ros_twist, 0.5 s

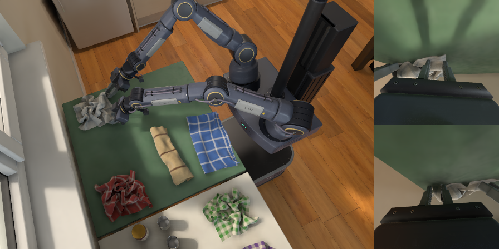R 691 -359 820, 77 -2 -64, 4 100 0, 24. L 718 -219 819, 59 -32 -74, 48 87 0, 30. Base. Camera 651 490 1867, -19 -44 -88, -90 44 -3

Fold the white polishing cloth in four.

right_twist: {linear: {x: 0.002, y: -0.001, z: 0.000}, angular: {x: -0.01, y: -0.01, z: 0.00}}
right_gripper: {position: 0.010}
left_twist: {linear: {x: 0.000, y: 0.000, z: 0.000}, angular: {x: 0.00, y: 0.00, z: 0.00}}
left_gripper: {position: 0.030}
cmd_vel: {linear: {x: 0.000, y: 0.000}, angular: {z: 0.000}}
